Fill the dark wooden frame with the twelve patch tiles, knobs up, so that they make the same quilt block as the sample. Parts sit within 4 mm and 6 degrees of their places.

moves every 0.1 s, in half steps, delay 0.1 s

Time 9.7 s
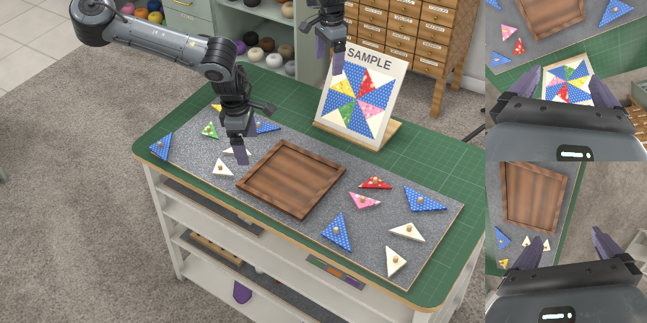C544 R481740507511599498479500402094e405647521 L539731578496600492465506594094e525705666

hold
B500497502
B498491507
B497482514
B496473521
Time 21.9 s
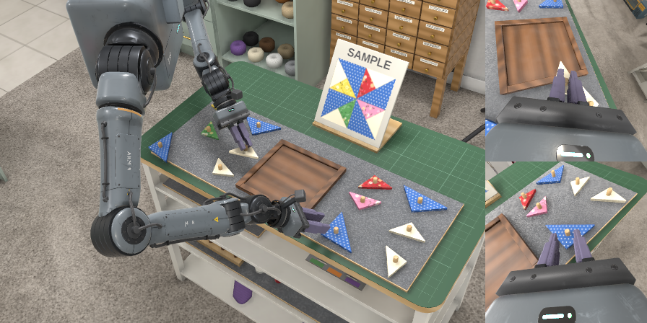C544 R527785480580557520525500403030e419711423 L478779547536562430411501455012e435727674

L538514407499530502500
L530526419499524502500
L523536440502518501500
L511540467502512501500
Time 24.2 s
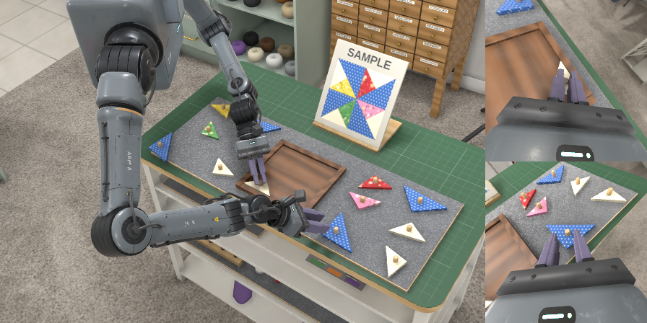C544 R527785480580557520525500403030e419710423 L486792525517562424402501478012e454738652

hold
hold
hold
hold
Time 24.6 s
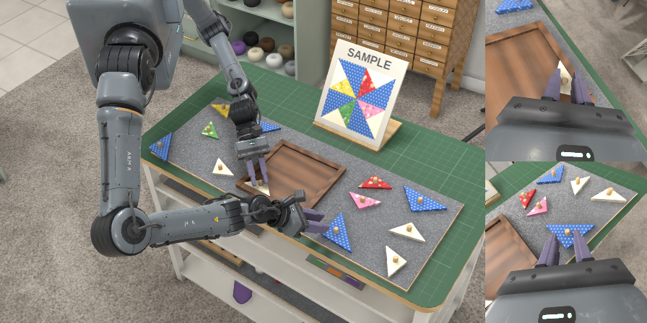C544 R527785480580557520525500403030e419710423 L486793525517562424402500479024e454738652

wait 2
R512508503500502500496 L500480500500500500506
R525516507 L498462504
R534520511 L485462528500494500500
R533524509 L466470555500486500500
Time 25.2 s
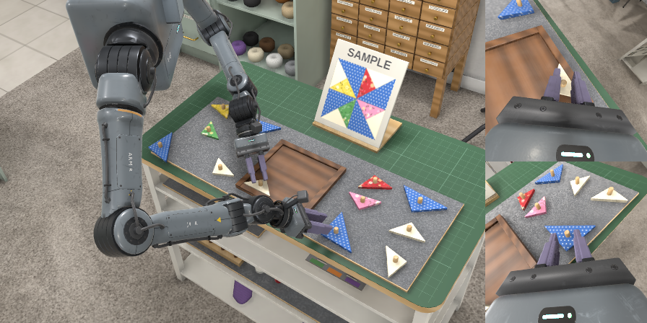C544 R529787481580557520524500403030e420713424 L486788525517562424402500478024e454737653

R524526509 L449482573499482502500
R518524508 L445490582500480500500
R514516504 L446494583498478499500
R508512502501500498474 L446496583498478499500
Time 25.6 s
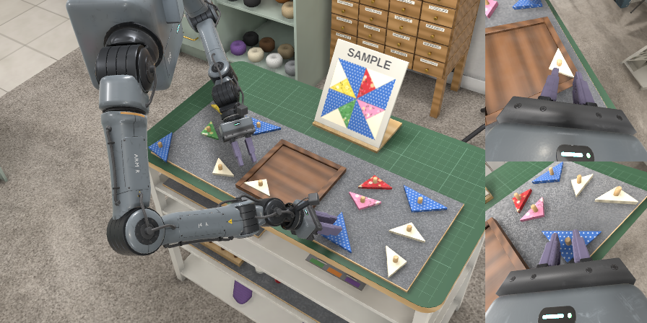C544 R536792483580557520524500403026e424719429 L476784540526562426406500466030e442731667

L444498584500478500500
L445498582500478500500
L450498576498480499500e483452543
L453500569499482497500e535462534
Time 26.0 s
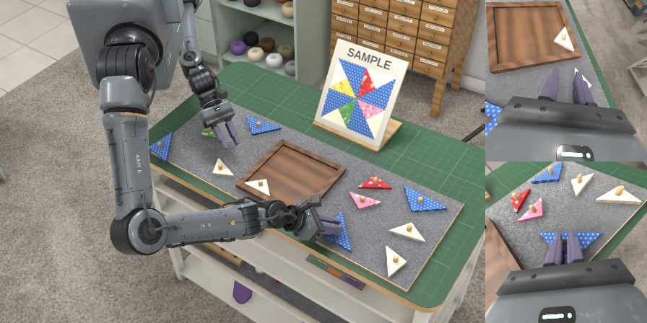C544 R537794483580556520524500403012e425720430 L464783559538562431413499451030e428720680

L457502570501480498500e554472522
R500502500 L453504578500480500500e539476516
L448504584500480500500e509476515
L446506585500478500500e477478516
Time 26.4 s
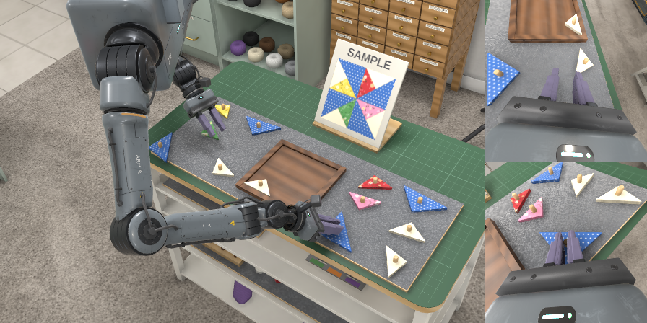C544 R537794483580556520524500403012e425720430 L454783575548561437421499439030e436712686

L445508581500478500500e466480513
L450510572500482500500
L461512557501486498500
L473514540501488498500
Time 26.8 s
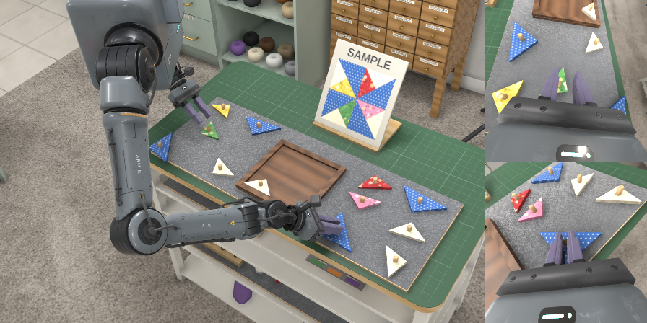C544 R537794483580556520524500403012e425720430 L442784593557562445431499428030e431707690

L486512522
L496506509
L499502502
hold
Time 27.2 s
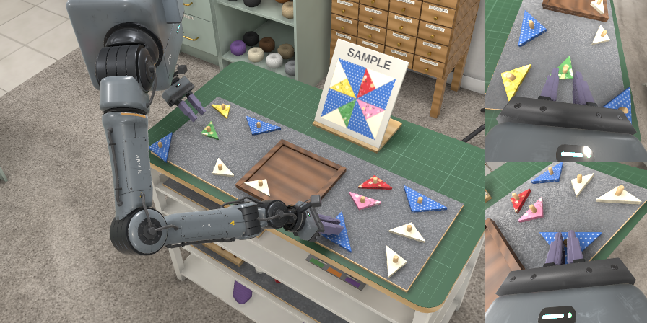C544 R537794483580556520524500403012e425720430 L438786599560561448435500424030e428707690

hold
R500482500
R499460502
R490440513
R474436528500498500500
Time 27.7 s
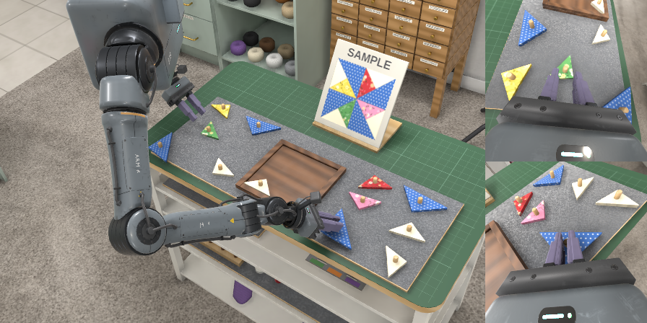C544 R537790483580556520524500403012e424718428 L438786599560561449435500424030e428707690

R452452551
R437472570500496500500
R431488578
R431496578500496500500
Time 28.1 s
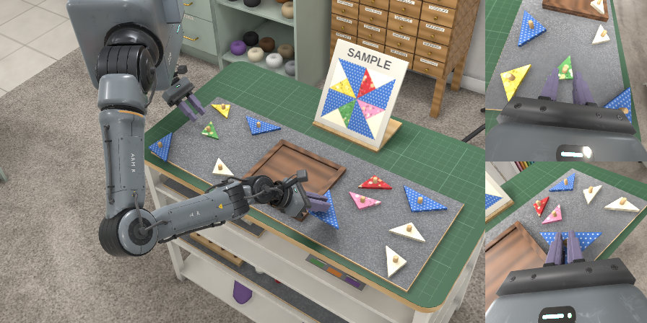C544 R527779493580557521526500403012e420715426 L438786599560561448435500424030e428707690

R430504580501496498500
R432512577501496498500
R439526567
R453534553500498500500
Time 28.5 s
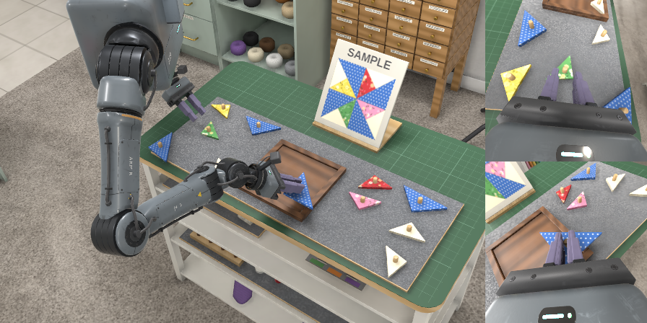C544 R512780511579556524529500404012e413722432 L438786599560561449435500424030e428707690

R474538532
R491536509
R498522499
hold
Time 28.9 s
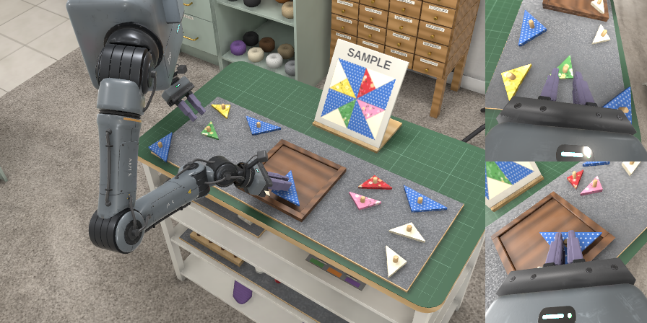C544 R505788518579556524529500404012e410728439 L438786599560561449435500424030e428707690

hold
hold
R501504498
R501508498
R501510498499500502500
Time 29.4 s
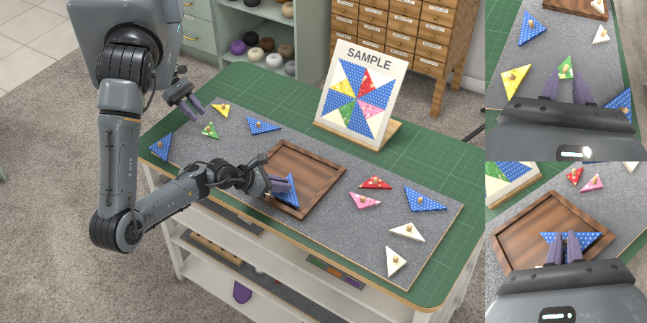C544 R505789518579556525530500404012e410728439 L438786599560561449435500424030e428707690

R498512499
R499508497
R498506495
R499504493
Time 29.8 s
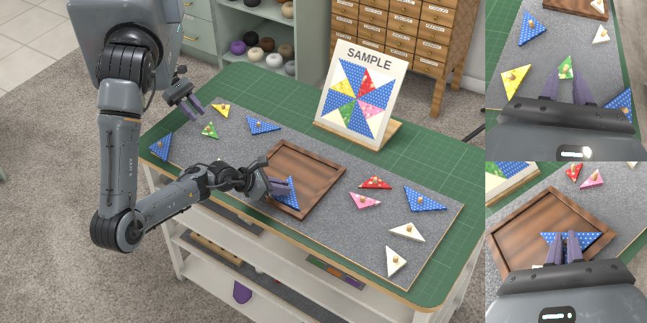C544 R505791518579557524530500404012e410729440 L438786599560561449435500424030e428707690

R499504497
hold
hold
R500502500500500500512
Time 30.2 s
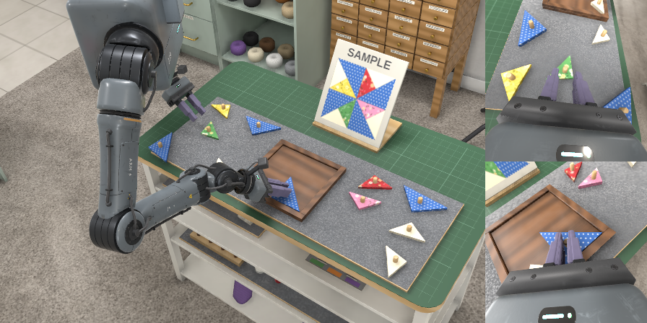C544 R505792517579557524530500404012e410728439 L438786599560561449435500424030e428707690

hold
hold
R500500500
hold
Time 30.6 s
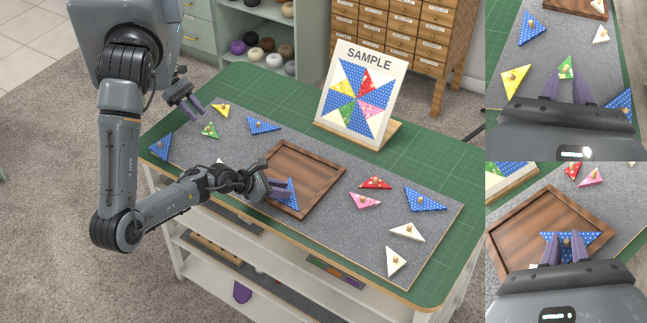C544 R505792517579557524530500404024e410728439 L438786599560561449435500424030e428707690

hold
hold
R500480500500500500506 L510508492500500500497
R505462498500502500500 L521514483
R532464484500512500500 L526518477
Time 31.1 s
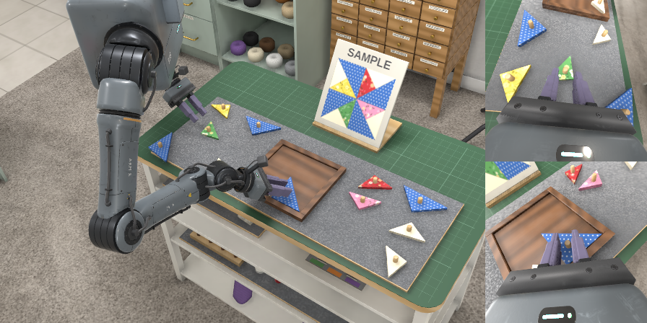C544 R505789517579557524529500404024e410728439 L440787598560561449435500424030e428708689

R563472472500522500500 L526522477
R585480464501530498500 L524522482
R593488459501534498500 L517520486
R594494457500536500500 L510516492
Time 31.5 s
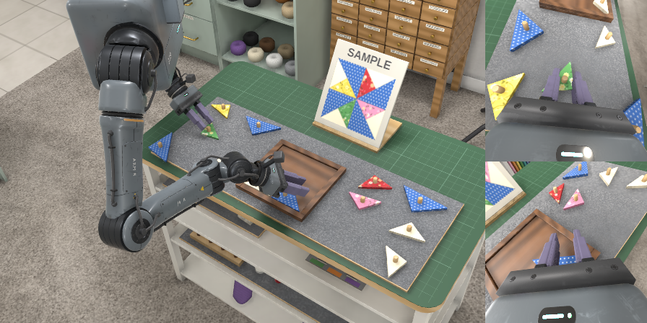C544 R519783510582556510512500401030e414731442 L445792593560561448435500424027e430712687

R594496457498536499500 L505512494499500502473
R593496459498534499500 L503506497
R593498459500534500500
R594500457500534500500
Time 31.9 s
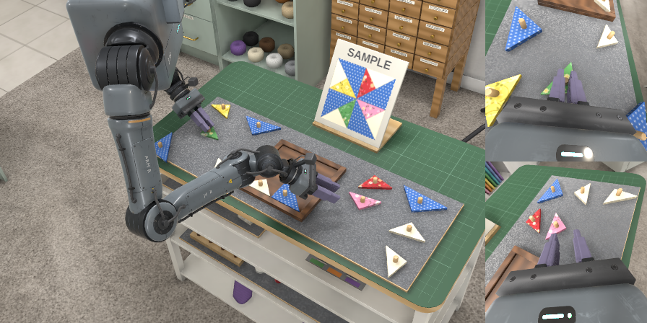C544 R540783501582556488485500401030e425739455 L446794592560561448435499424012e430714685

R594500457500536500500e591508551
R592500458500536500500e597498549
R590502458498534499500
R580506464498530499500
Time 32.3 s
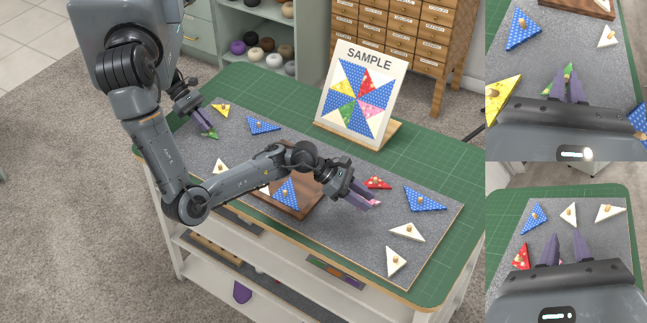C544 R561783492576556466459500409030e443742467 L446794592560561448435499424012e430714685

R569508470500526500500
R549512479500518500500
R528514487500512500500
R512510492
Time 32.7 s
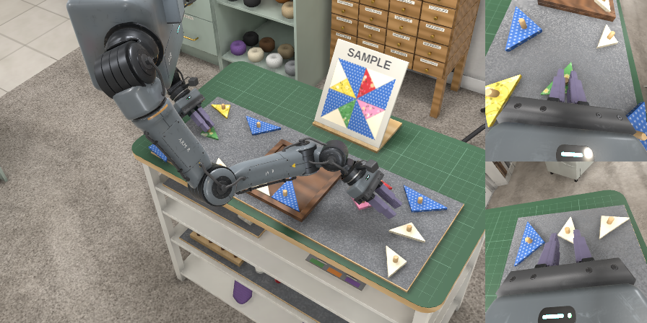C544 R575785486569555454444500417030e459739478 L446794592560561448435499424012e430714685

R503504497
hold
hold
L500480500
L503458499
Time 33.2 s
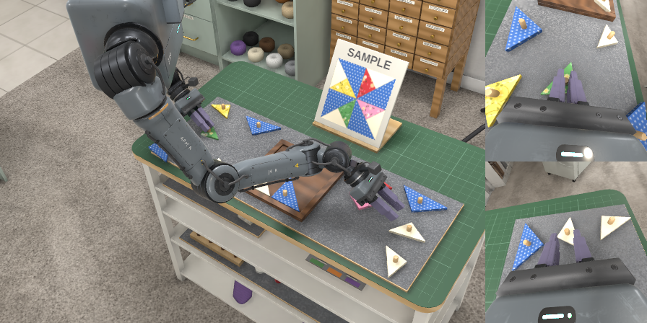C544 R576786485568555453443500418030e461738480 L446794592560561448435500424012e430714685

L513444486500506500500
L527442466500514500500
L545456441500524500500
L557474425500532500500e556498497
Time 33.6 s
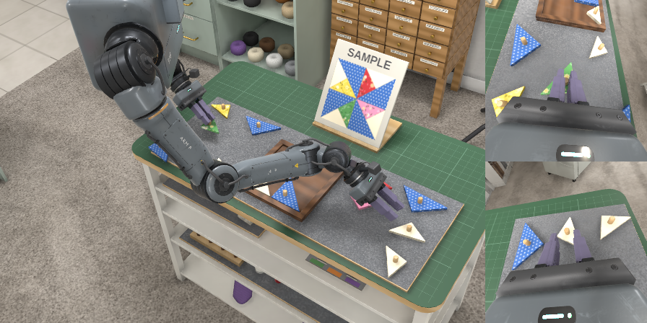C544 R575786485568556453443500418030e460738480 L449783588557562446431500428012e432709689

L563486416498536499500
L563490415498536499500
L563494416499536502500
L563498416499536502500
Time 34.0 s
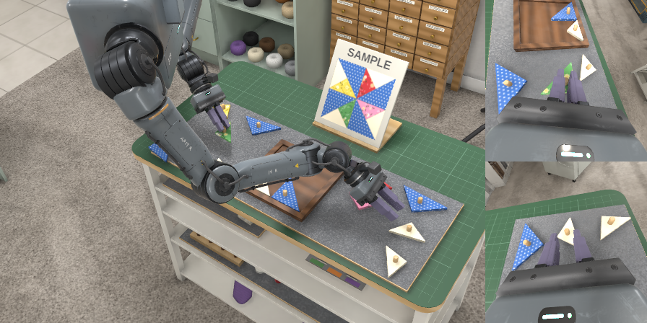C544 R576786485568555453443500418030e461739480 L462779571542561433415500447012e445710687

L564500417500536500500
L565502420502536501500
L565506420501536503500
L565508420501536503500e601502428
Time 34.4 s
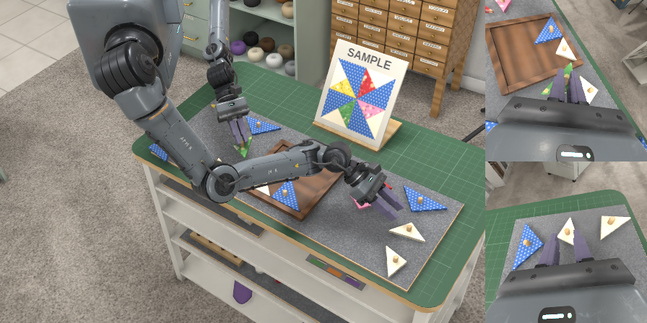C544 R576786485568555453443500418030e461739480 L476779552523561424404500472012e464712679

L563510419500536500500
L562514423500534500500
L554520430502530501500
L544528443502524501500
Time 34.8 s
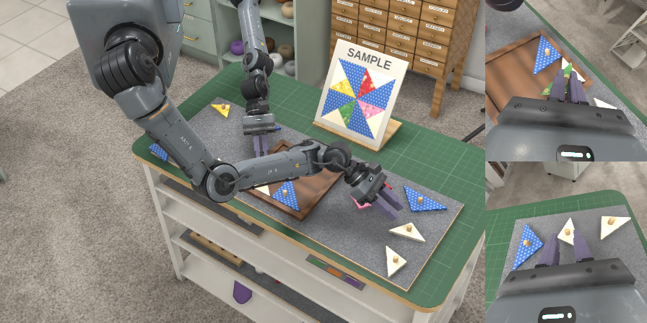C544 R576786485569555453443500418030e461738480 L490781535501561421400500498012e484713661

L526534468500514500500
L509534491
L497522501
hold
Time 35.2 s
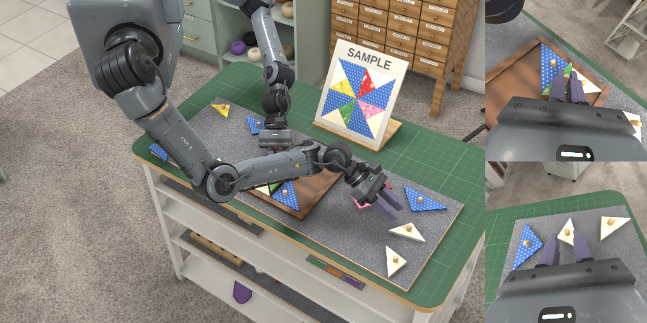C544 R576786485568555453443500418030e461738480 L496788527492561421401500510012e490715650

L502500501500500500500
hold
hold
L500504500
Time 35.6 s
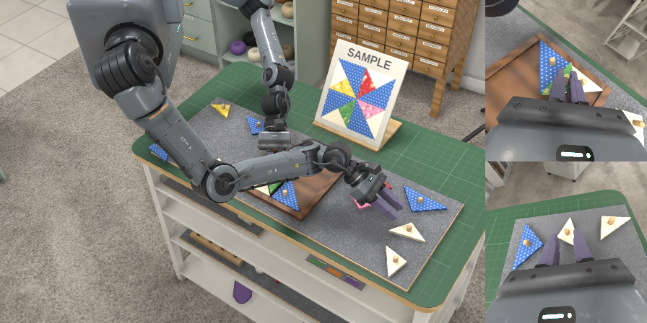C544 R576786485568555453443500418030e460738480 L496789527492561421401500510012e490715650

L500510500502500501500
L500512500
L500510500
L499508497
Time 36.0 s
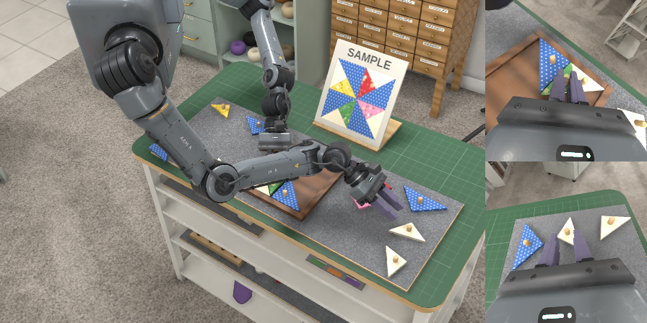C544 R576786485568555453443500418030e460738480 L496790527491562422401499510012e490716649

L498506495
L498504495
L499504497
hold
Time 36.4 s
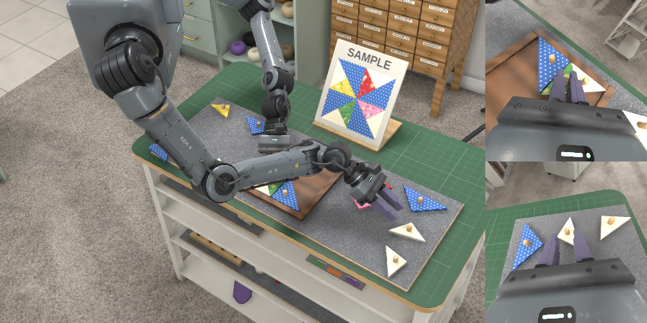C544 R576786485568555453443500418030e460738480 L496792526491562422401499510012e490717648

hold
L499502502500500500513
hold
hold
hold
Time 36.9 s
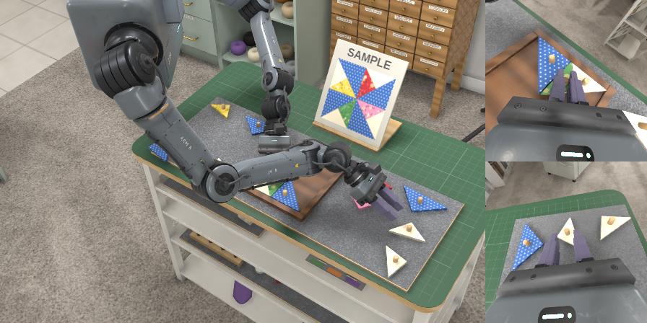C544 R576786485568555453443500418030e460738480 L496792526491562422401499510013e490717648

hold
hold
R512506492500500500496 L501480498500500500506
R523514484 L498462504
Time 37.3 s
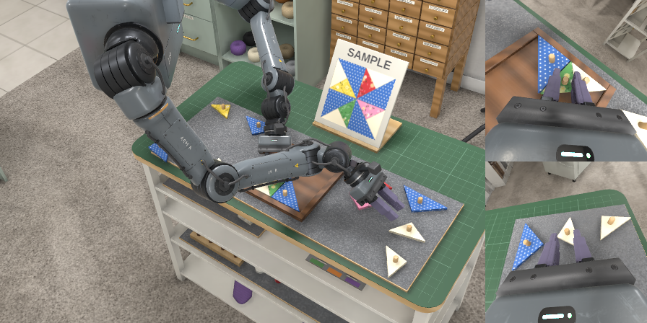C544 R576786485569555453443500418030e460738480 L496792526491562422401499510030e490717648

R531518481 L488462532501492498500
R530522483 L472474560500484500500
R522524486 L461486581500480500500
R516522490 L457490588500478500500
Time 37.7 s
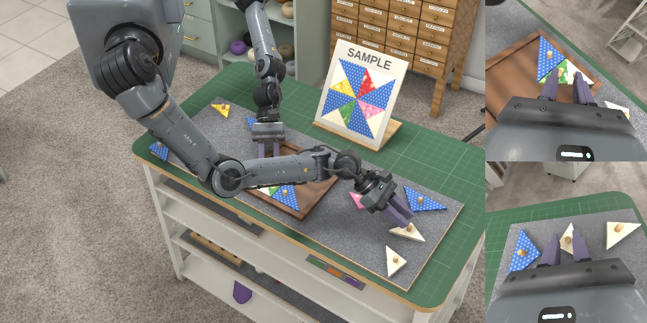C544 R582791481568555453443500418026e465736482 L492785535498562422400500502031e487714657

R513516491 L458492591500476500500
R507510494500500500474 L459496589498476499500
R501506498 L458498591498476499500
L457498590500476500500
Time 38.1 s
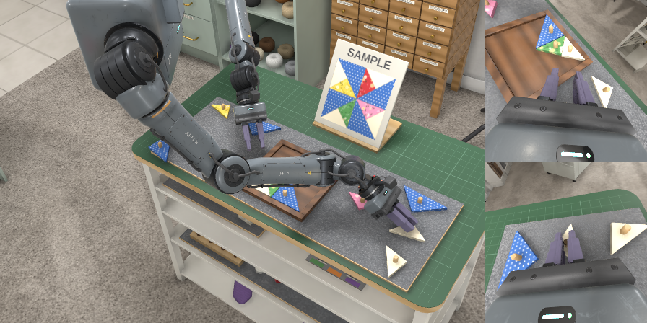C544 R585794479568555453443500418012e467735484 L483783555512562422401500484031e471709676

L458498591500476500500
L458498591500476500500
L457500593500476500500
L457500593498476499500
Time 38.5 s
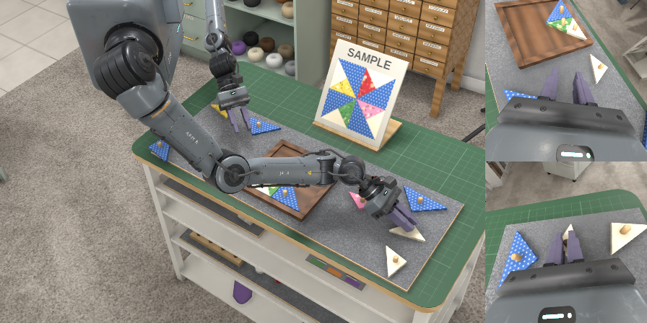C544 R585794479568555453443500418012e467735484 L473782576526562426406500466031e454700690

L457502593498476499500
L458502591500476500500
L458502591500476500500
L457504593500476500500
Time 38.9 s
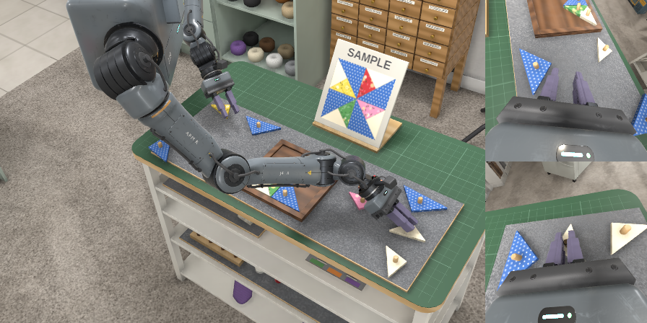C544 R585794479568555453443500418012e467735484 L464783596539562432414500450031e443688697

L457504593500476500500
L458506591500476500500
L462508584501478498500
L467510573501480498500
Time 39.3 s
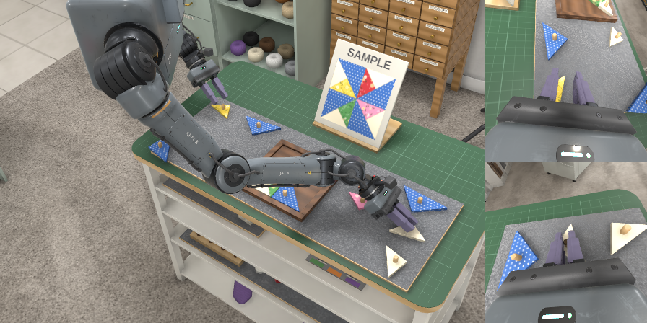C544 R585794479568555453443500418012e467735484 L455784617551562440424500435031e437681700

L477512551500486500500
L485514533500492500500
L493508515
L497502503500498500500
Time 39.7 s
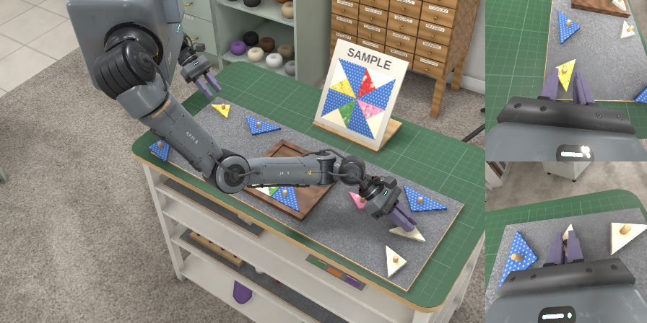C544 R585794479568555453443500418012e467735484 L450786627556562445430500428031e435681700

hold
hold
R500482500
R497460501500498500500
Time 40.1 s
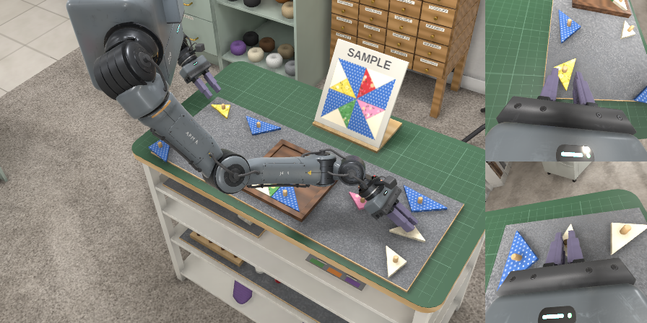C544 R585793479568555453443500418012e467735484 L450786627557562445431500428031e435682700

R486444507500492500500
R471444515500482500500
R453460525500472500500e434522443
R442478531500466500500
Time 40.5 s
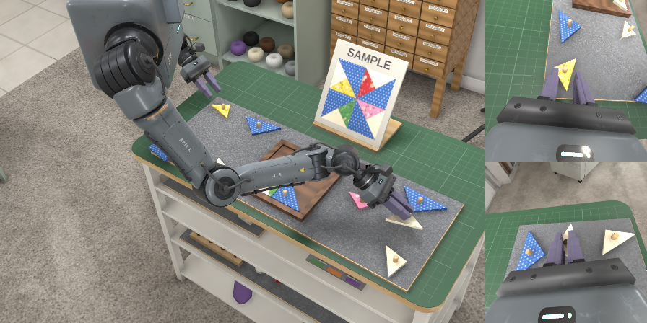C544 R580782482573556460451500413012e461737476 L450786627556562445430500428031e435682700

R438488535500462500500
R438490535501462498500
R438492535501462498500
R438496535500460500500
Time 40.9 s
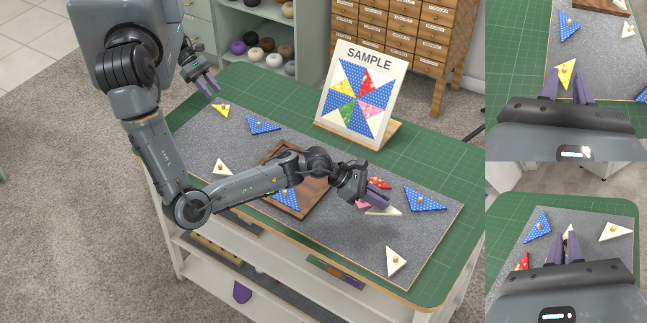C544 R566779489581555481477500403012e444740463 L450786627556562445430500428031e435682700

R437498537500460500500
R437500537500462500500e444482450
R437502537502462501500e450478451
R437502537502460501500e460472449
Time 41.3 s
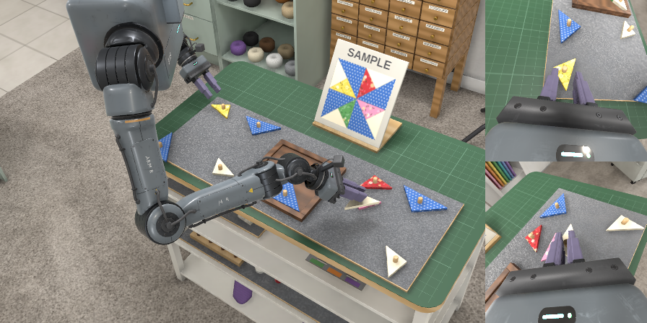C544 R552778497583555505506500400012e431737451 L450786627556562445430500428031e435682700

R436502534500460500500
R436504534500462500500
R435506536502462501500
R435508536502462501500
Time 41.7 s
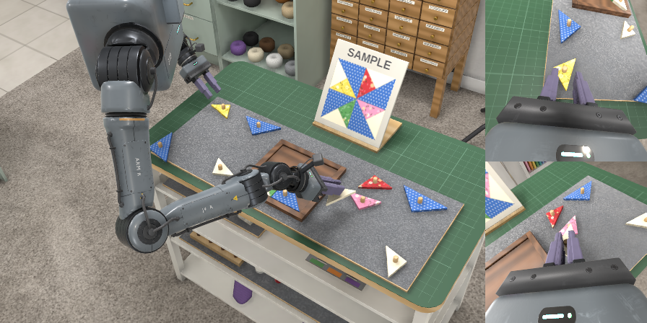C544 R538779505578555529535500406012e423730440 L450786627556562445430500428031e435682700

R435510536500462500500
R436514534500462500500
R441520532502464501500
R451526526502470501500
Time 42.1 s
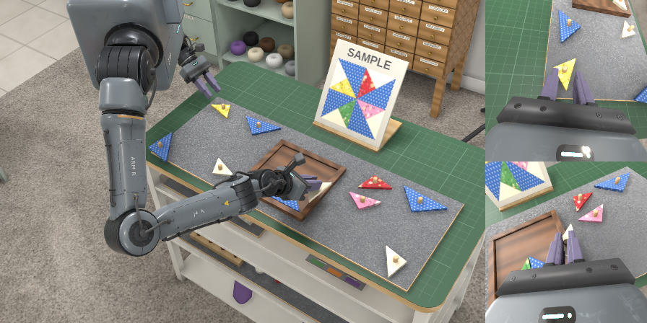C544 R524781513567555550560500420012e420723433 L450786627556562445430500428031e435682700

R471532515500482500500
R489534506500492500500
R498522504
R500508500
